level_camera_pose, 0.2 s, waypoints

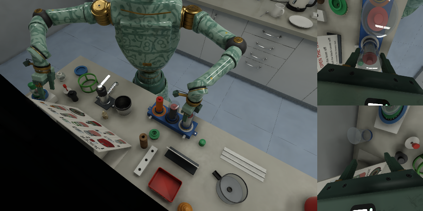R -551 719 569, -17 93 -32, 5 33 94, 80. L 168 759 465, -2 100 1, 58 1 81, 57. Base. Camera 898, 2 82 57, 100 -3 0
R362680392483593468505533594080 L542690366498600501558501581057 B500500500

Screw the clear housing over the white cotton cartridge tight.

L542690365497600500558502581048
